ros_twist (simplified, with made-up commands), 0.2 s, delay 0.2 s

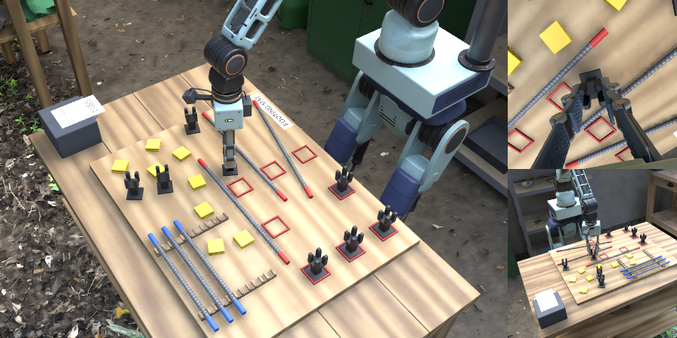R 533 -36 924, 0 0 -100, -48 -88 0, 27. Base. Camera 1027 765 1893, -39 -55 -73, -82 57 0

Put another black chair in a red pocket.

twist: {linear: {x: -0.155, y: 0.055, z: 0.072}, angular: {x: 0.00, y: -0.01, z: 0.33}}
gripper: {position: 0.000}
cmd_vel: {linear: {x: 0.000, y: 0.000}, angular: {z: 0.00}}
